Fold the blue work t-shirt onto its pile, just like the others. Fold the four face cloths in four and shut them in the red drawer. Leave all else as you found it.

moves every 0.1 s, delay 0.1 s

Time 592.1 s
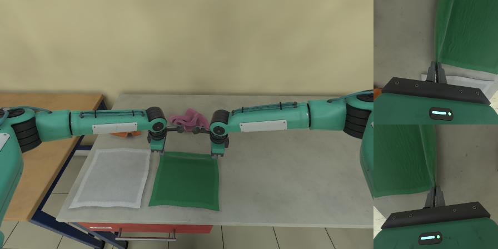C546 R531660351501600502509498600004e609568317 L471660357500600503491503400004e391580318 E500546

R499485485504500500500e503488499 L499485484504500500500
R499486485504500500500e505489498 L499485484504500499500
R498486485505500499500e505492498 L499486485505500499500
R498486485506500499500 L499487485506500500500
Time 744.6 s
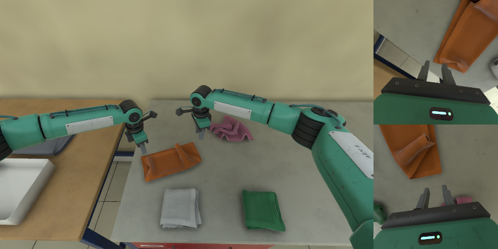C546 R514654376502600495472505596033e586587323 L449659361502600495550494414033e378580309 E500546

R484519498500497500500 L503511509500514499500
R485518498500497500500 L502511508500513500500
R491513498 L501506505500508500500
L501501502
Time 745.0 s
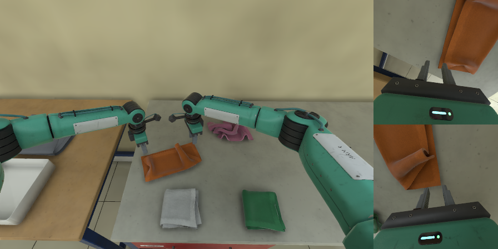C546 R507663376502600495468506595033e579590324 L450664364502600494533494406033e381582311 E500546

hold
R501498499
hold
hold
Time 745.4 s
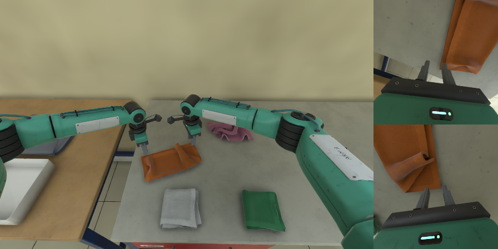C546 R507663376502600495468505595033e579590324 L450664365502600494532494406033e381582311 E500546

L501499499
R501499499 L502499499
hold
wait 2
R501501498 L500504499
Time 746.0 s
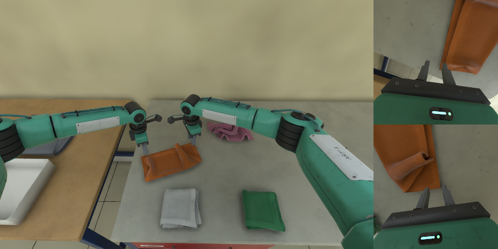C546 R507663376502600495468505595033e579590324 L451664365502600494532494406033e381582311 E500546

R502502497 L500510499
R502504496 L500512498501500500500
R501503496 L501510498
R501503497 L500507498
